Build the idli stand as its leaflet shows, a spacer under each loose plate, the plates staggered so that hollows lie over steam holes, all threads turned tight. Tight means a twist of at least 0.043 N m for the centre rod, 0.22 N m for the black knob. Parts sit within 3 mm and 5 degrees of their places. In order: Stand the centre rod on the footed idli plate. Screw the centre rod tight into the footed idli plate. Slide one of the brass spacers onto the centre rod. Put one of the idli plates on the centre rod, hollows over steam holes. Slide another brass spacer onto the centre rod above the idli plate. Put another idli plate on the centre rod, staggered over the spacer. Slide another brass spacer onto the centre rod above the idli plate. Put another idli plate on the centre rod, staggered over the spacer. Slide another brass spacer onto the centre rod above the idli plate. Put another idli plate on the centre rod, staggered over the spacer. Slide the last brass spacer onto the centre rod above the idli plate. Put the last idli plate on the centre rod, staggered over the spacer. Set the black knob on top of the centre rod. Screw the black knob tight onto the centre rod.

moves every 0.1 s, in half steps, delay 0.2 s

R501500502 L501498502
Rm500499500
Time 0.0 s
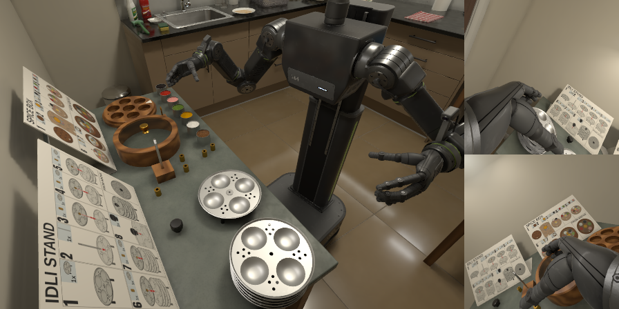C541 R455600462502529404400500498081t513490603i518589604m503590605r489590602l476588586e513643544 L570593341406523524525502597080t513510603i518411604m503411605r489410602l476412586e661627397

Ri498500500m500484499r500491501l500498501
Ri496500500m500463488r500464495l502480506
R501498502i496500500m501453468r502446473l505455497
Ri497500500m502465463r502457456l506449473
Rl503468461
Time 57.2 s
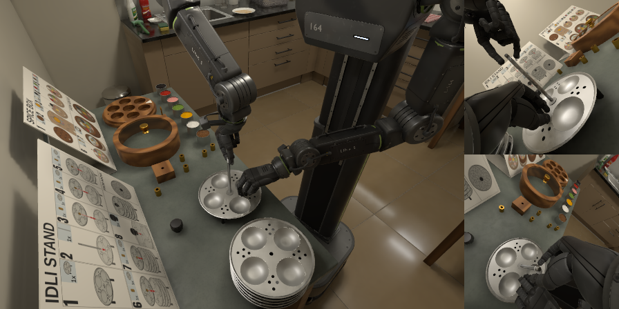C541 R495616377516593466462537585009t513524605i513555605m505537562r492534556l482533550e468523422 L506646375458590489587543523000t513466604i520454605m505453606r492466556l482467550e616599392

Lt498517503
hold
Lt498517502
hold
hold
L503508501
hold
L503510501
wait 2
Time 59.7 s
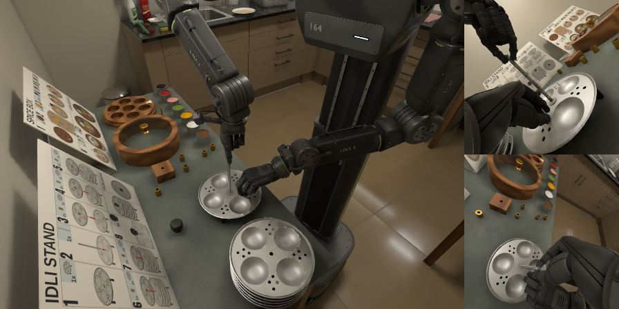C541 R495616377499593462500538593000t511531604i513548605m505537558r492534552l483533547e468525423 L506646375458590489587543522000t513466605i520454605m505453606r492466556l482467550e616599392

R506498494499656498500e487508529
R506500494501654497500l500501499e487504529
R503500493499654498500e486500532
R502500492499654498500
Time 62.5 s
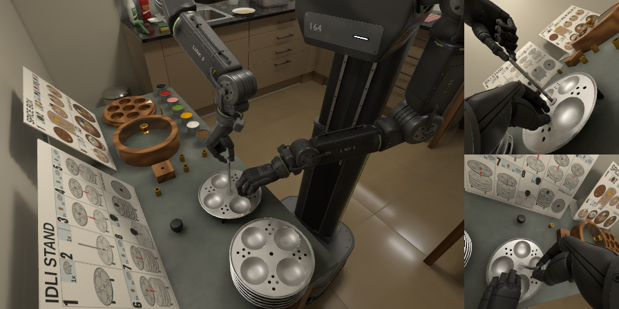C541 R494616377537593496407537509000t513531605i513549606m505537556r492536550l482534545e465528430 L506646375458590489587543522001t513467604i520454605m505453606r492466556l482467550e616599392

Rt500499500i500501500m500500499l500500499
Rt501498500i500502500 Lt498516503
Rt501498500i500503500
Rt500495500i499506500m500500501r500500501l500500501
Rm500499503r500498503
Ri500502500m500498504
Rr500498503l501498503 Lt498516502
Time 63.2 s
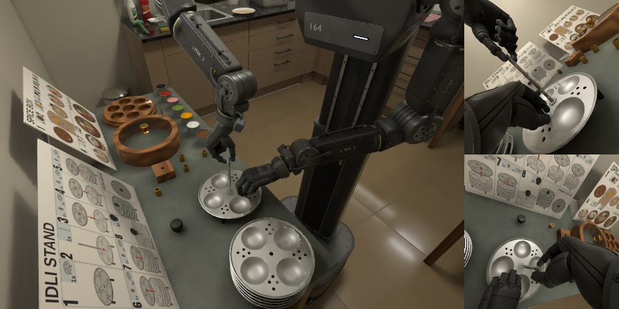C541 R495616377537593497407537508005t513528605i513553605m506537555r492536549l481534544e465528430 L506646375458590489587543523001t513467604i520454605m505453606r492466556l482467550e616599392

R500498500500496500500t500499500i500499500m500500502r500499502
R501498497500472500500m500500502
R501498495499442498500r500500502l500500502
R503498493499404498500m500500502e498476504 Lt498516503
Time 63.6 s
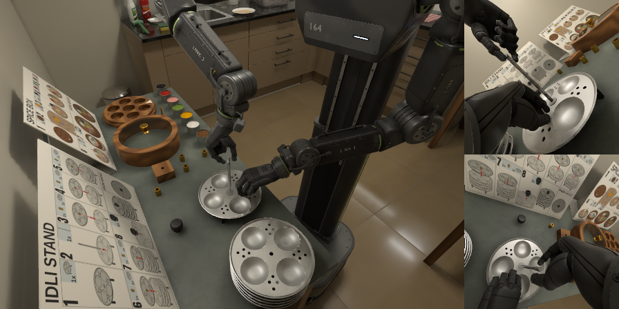C541 R495616377537593497407537508008t513524605i513555606m506535559r492533553l482532547e465528430 L506646375459590489588543522001t513467604i520454605m505453606r492466556l482467550e616599392

R503498493499374498500m500501501
R505498492500356500500r500501501e492482519
R506498494498348501500m500501501l500501501e490498527
R507500496498346501500e490504527
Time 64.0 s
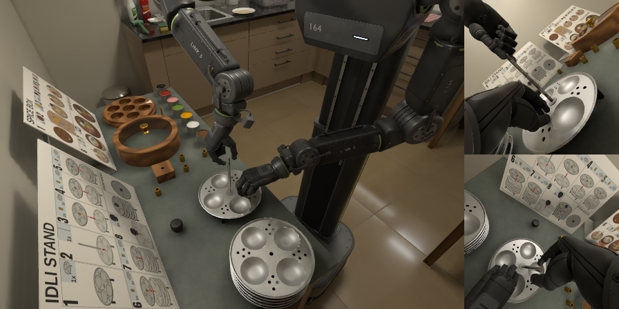C541 R495616377536592513413538469008t513524605i513555606m506535561r492533554l482532549e464525431 L506646375458590489587543523001t513467604i520454605m505453606r492466556l482467550e616599392

R508500498497346499500e493506520
R508500498497346499500e495502515
R508500498497346499500e500498500
R509500499497346499500e500506500
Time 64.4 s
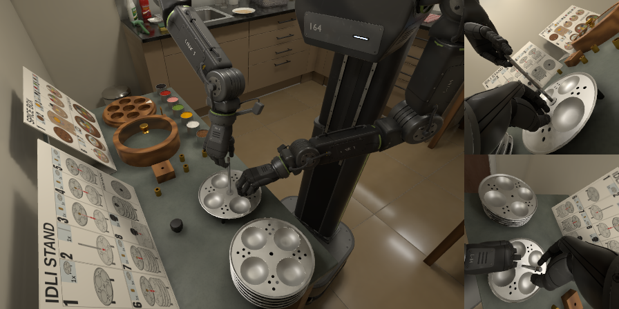C541 R495616377515592535465538415009t513524605i513555606m506536562r492534555l482533550e463525435 L506646375458590489587543523001t513467604i520454605m505453606r492466556l482467550e616599392

R509498499497344499500e504510491
R508498502497344499500e504514491 L504510500
R508498505497344499500 Lt498515503
R506500506497344499500
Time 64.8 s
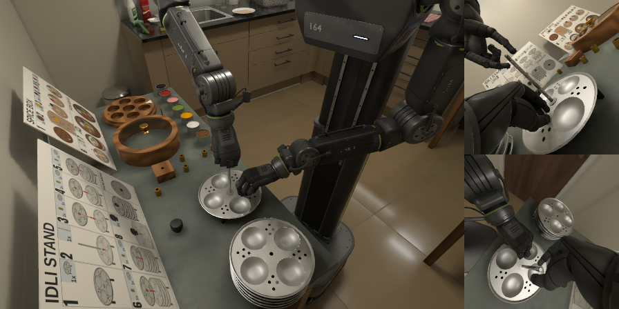C541 R495616377484592535541538417009t513524605i513555606m506536562r492534555l482533550e463525435 L506646375458590489587543522001t513467604i520454605m505453606r492466556l482467550e616599392

R506500506499344498500e511514475
R504500507499344498500e511510472
R502500508499344498500e511506472 Lt498515503
R502500508499344498500e511502472 Lt499514503
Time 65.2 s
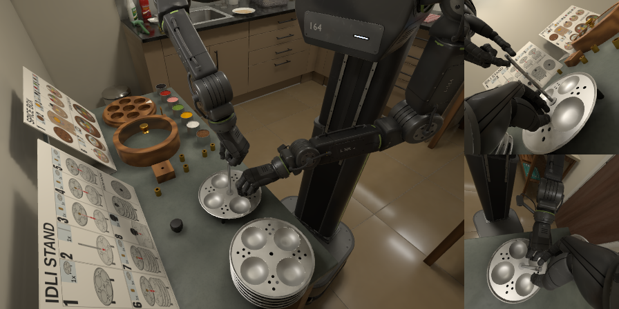C541 R495616377464593510589538476009t513524605i513555606m506536562r492534555l482533550e464528432 L506646375458590489587543522001t513467604i520454605m505453606r492466556l482467550e616598392

R500500507500344500500e514498468
R497500507500344500500
R494500506500344500500e514480468
R493500504500344500500e513476471 Lt498514503
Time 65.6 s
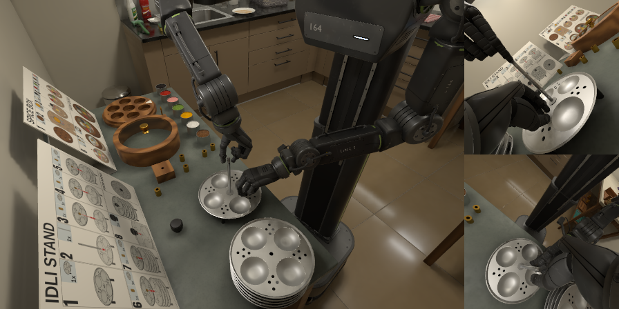C541 R495616377470593479577537551009t513524605i513555606m506536562r492534555l482533550e466528428 L506647375459590489588543523000t513466604i520454605m505453606r492466556l482467550e617599392

R492498502498348501500e513472471
R494498501498360501500e509476483
R496498500500378500500
R497498499501416502500
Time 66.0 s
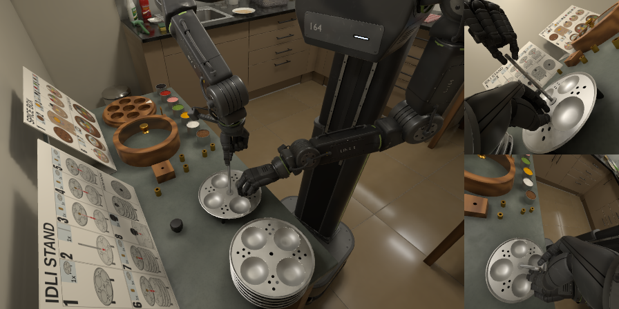C541 R495616377496593463512537592009t513524605i513555606m506536562r492534555l482533550e467525424 L506647375458590489587543522000t513466604i520454605m505453606r492466556l482467550e616599392

hold
R500500500
hold
hold
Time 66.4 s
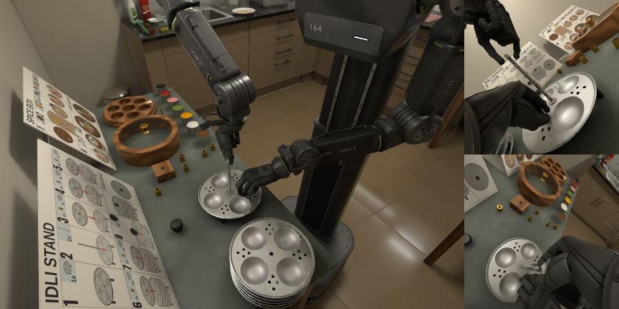C541 R495616377515593466463537585009t513524605i513555606m506536562r492534555l482533550e468523423 L506647375459590489588543523000t513466604i520454605m505453606r492466556l482467550e617599392

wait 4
Rt500505500i500494500
R501500502497500499500
Rt500505500i501494500
Rt500505500i501494500
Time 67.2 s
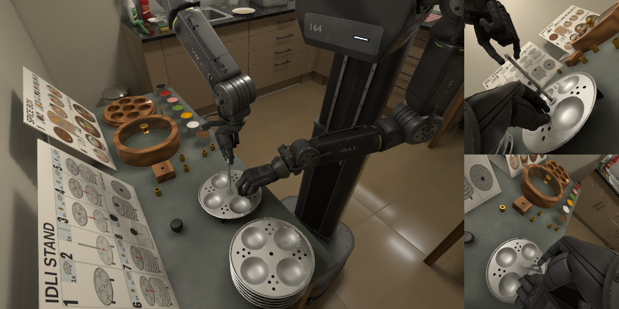C541 R495616377516593467461537584008t513525605i513554606m506536562r492534555l482533550e468523422 L506647375459590489588543523000t513466604i520454605m505453606r492466556l482467550e617599392

Rt500505500i500499500
Rt500502499i500496499
Rt501506498i501492497m500500499r499500499l500500499
R502500499500506500500t501507497i502490496m500500497r499500497l500500498
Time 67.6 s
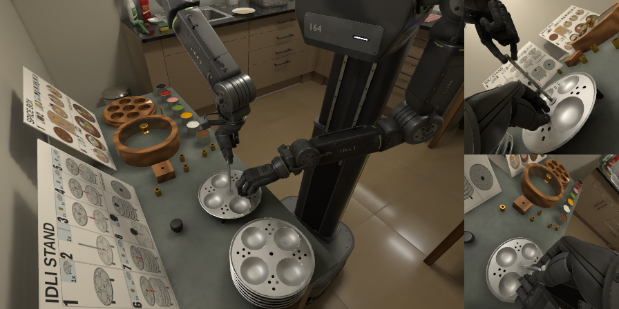C541 R495616378516592465461538584000t512530605i513549606m506536562r492534555l482533550e468523423 L506647375459590489588543522000t513466604i520454605m505453606r492466556l482467550e617599392

R503500501500528500500t501508498i502490497l501500498
R504498500500558500500m500500497l501500498
R506498499502596499500i501492498m500500497r500500498l501500498e500512500
R508500498502624499500r500500498
R510500497502642499500
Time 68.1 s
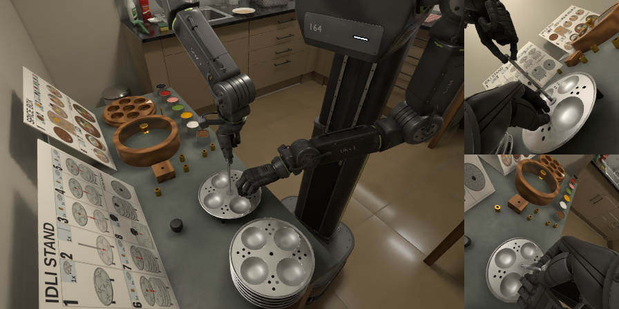C541 R495616378512592464472538588000t512530605i514548606m506536559r491534553l482533548e468524423 L506647375459590489588543522000t513466604i520454605m505453606r492466556l482467550e617599392

R510500497502650499500i501491497m500501498r500501498l500500498e491516520 Lt499514503
R509500495502654499500e490514522
R506500494502654499500e490508522
R505500492500654500500e487502529
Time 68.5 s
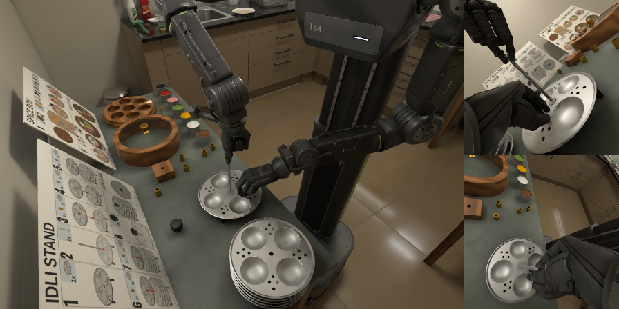C541 R495616377485593465537538585000t512531605i513548606m506537556r491534551l482533546e467526425 L506647375459590489588543522000t513466604i520454605m505453606r492466556l482467550e617599392

R503500493500654500500e486500532
R502500492499654498500
R499500491499654498500e489490525
R498500492499654498500e490480522
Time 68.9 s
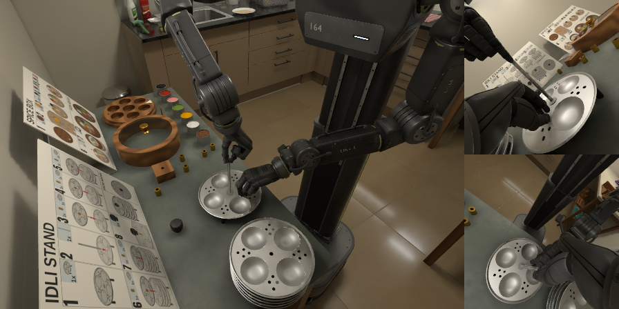C541 R495616377464593488588538529000t512530605i513548606m506537555r492535549l482533545e465527428 L506647375458590489587543523000t513466604i520454605m505453606r492466556l482467550e616599392

R496500493499654498500t503507497r500501499l500501499e492486521 L503510501
R495500496499654498500e490504530 Lt498514503
R493500497499654498500
R493500500499654498500
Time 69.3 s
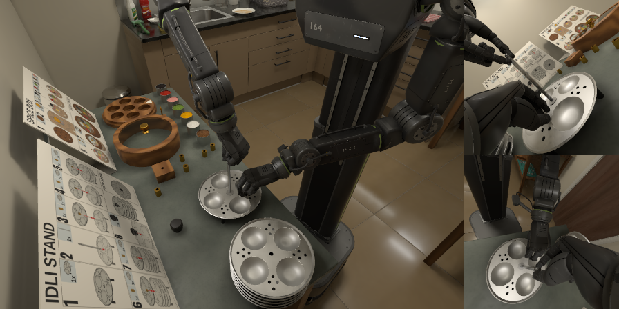C541 R495616377467593519580538453000t512530605i513547606m506537555r492535549l482534545e464525432 L506647375458590489587543522000t513466604i520454605m505453606r492466556l482467550e616598392

R493500500500654500500
R494500501500654500500
R493500504498654501500e499534517
R494500506498654501500e502536511
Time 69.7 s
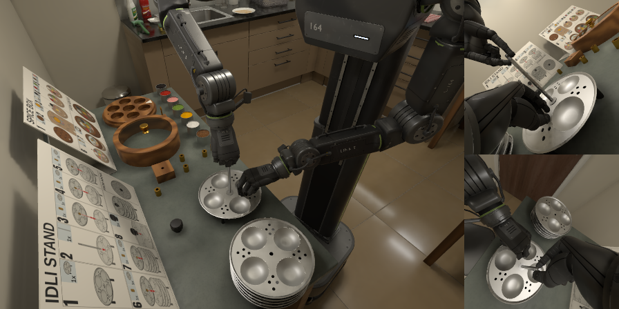C541 R495616377494592538518538409000t512530604i513547606m506537555r492535549l482534544e462528437 L506647375458590489587543523000t513466604i520454605m505453606r492466556l482467550e617599392

R494500506501654502500e503526498 Lt498515503
R497500507501654502500e508526486
R500500507501652502500e509500469
R501500509501640502500e511478456
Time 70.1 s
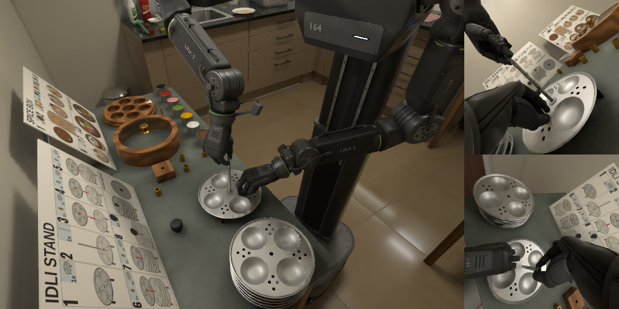C541 R494616377524592530444538426000t512530604i513548606m506537555r492535549l482534544e462533439 L506647375459590489588543522000t513466604i520454605m505453606r492466556l482467550e617599392

R502500508503620501500t504507498e512470453
R503500505503582501500e509474464 Lt499515503
R504500502503546501500
L502510499t499516503
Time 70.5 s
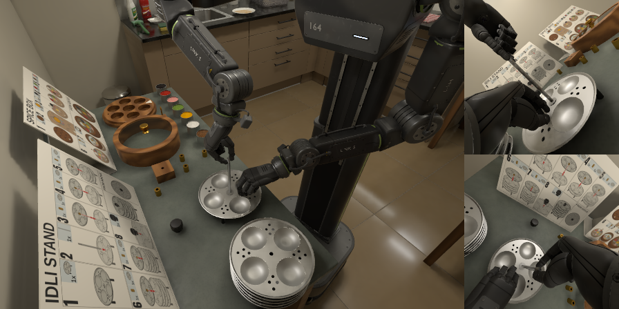C541 R494616377538592504409538487000t512530604i513547606m506537555r492535549l482534544e463531435 L506646375459590489588543522000t512466604i520454605m505453606r492466556l482467550e617598392

hold
hold
hold
Rt502506499i501494498
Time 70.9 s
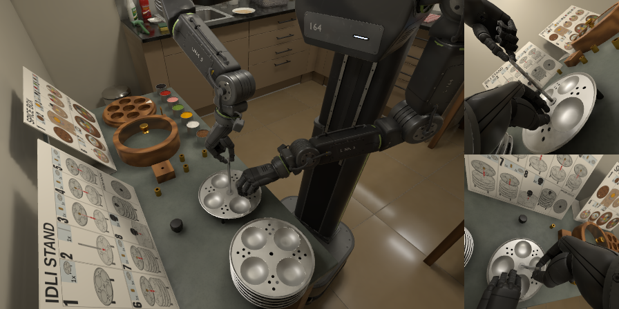C541 R494616377538592497408538506000t513530604i513547606m506537555r492535549l482534544e464530432 L506646375459590489588543522000t512466604i520454605m505453606r492466556l482467550e616599392

Rt500502500i500498500 L503508498
Rt500499500i500501500
Ri500501500 Lt499516503
Rt501498499i500502499 L504510500
R503500501t501497500i500502500
Rt500494500i499507499m500500501r500500501l500500501
Rt500496500i499507499m500499503l500500502 L503510501
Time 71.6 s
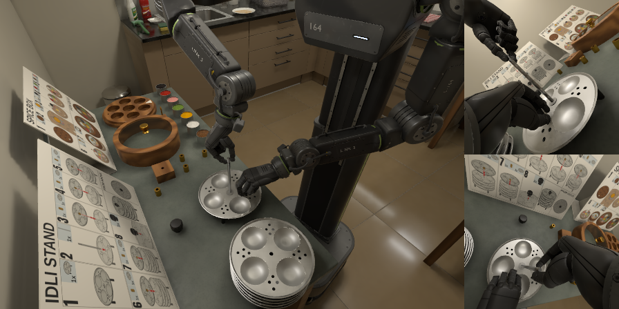C541 R494616377538592497408538506002t512528604i513550606m506537555r492535549l482534544e464530432 L506646375459590489588543522001t513467604i520454605m505453606r492466556l482467550e616599392

Rt500498500i500505499m500499504r500497503l500499503
Ri500501500r500498503l500500503 Lt499517502
R502500499500496500500i500499500m500499503r500499503
R501498497500472500500m499500502r500500502l500500501
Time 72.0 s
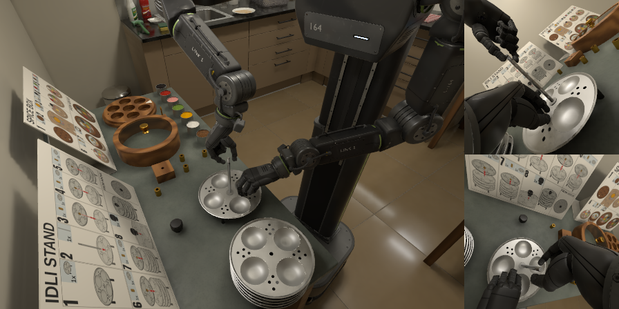C541 R495616377538592498408538506010t513524604i513556605m506537558r492535550l481534546e464530432 L506646375458590489587543522000t513466604i520454605m505453606r492466556l482467550e616599392

R502498496498442501500r500500502l500500501
R503498493498404501500m500501502r500500502e496474505 L504508500
R505498492498376501500r500501502l501499502
R505498492500358500500
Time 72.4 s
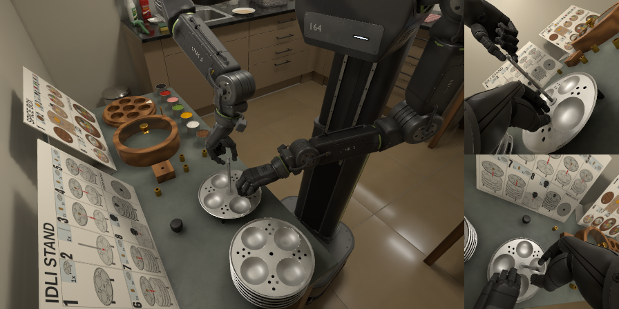C541 R495616377538592502408538495009t513524604i513556605m505536561r492533553l481534548e464529432 L506646375458590489587543522001t513467604i520454605m505453606r492466556l482467550e616599392

R508498493500350500500r500500501e493482516 L504510500
R507498496498346501500e494494517
R508498498498346501500e495498515 Lt498516503
R508500498498346501500e495506515
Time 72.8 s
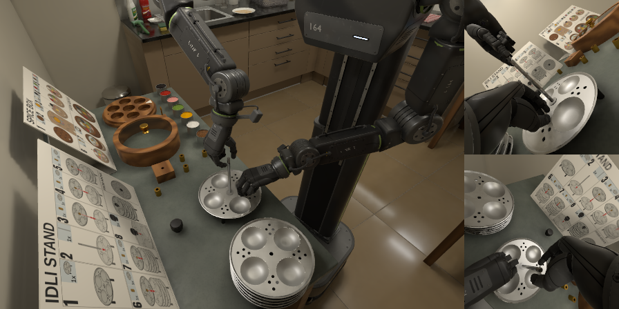C541 R495616377528592527434539436010t513524604i513556605m506537562r492534555l482533550e463525433 L506646375458590489587543522001t513467604i520454605m505453606r492466556l482467550e616599392

R509500499497346499500e499504503
R509500499497346499500e501496495
R507498500497346499500e505498485 Lt498515504
R508498502497346499500
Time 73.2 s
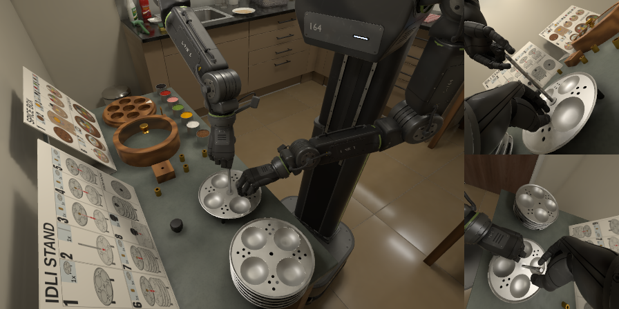C541 R495616377498592539505539408010t513524604i513556605m506537562r492534556l482533550e463525435 L506647375458590489587543522001t513467603i520454605m505453606r492466556l482467550e616599392

R508498505497346499500 Lt499515503
R506500506499346498500e508514481
R504500507500344500500e511516475
R504500507500344500500e511510475
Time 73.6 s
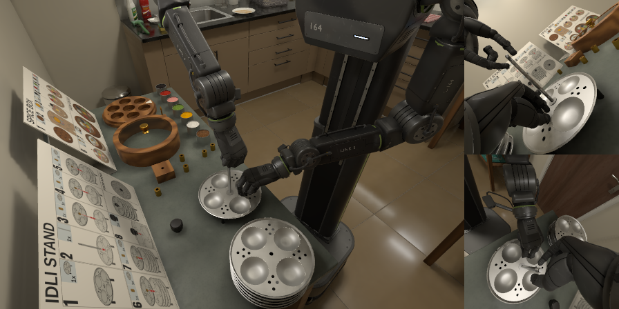C541 R495616377470592524572538442010t513524604i513556605m506537562r492534556l482533550e463525433 L506646375458590489587543522000t513466605i520454605m505453606r492466556l482467550e617599392

R502500508500344500500e511508475 Lt498516503
R500500507500346500500e513506471 L503510501
R500500507500346500500
R496498505500346500500e513492471
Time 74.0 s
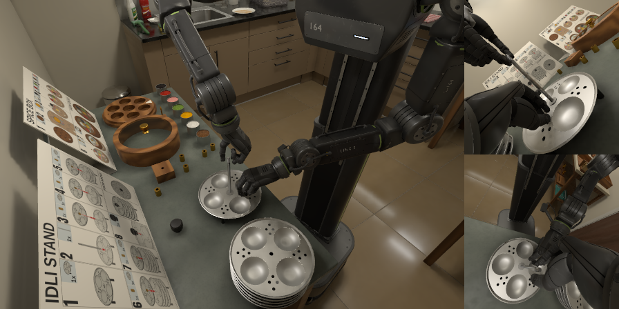C541 R495616377462592494591538516010t513524604i513556605m506537562r492534556l482533550e465527429 L506646375458590489587543523000t513466604i520454605m505453606r492466556l482467550e616599392

R496500505500344500500 Lt498516502
R493500504501344502500e512482474 Lt498516502
R492500502501348502500e510478478
R494500501501360502500 L503508501
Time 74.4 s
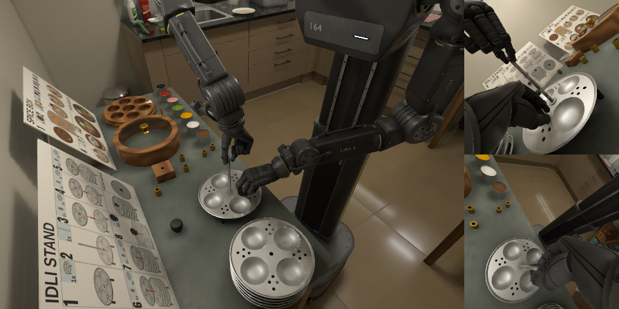C541 R495616377480592467549538578010t513524604i513556605m506537562r492534556l482533550e467527425 L506646375458590489587543522000t513466604i520454605m505453606r492466556l482467550e616599392

R496498500501380502500 Lt498516503
R497498499501418502500
R498498501501454502500
hold
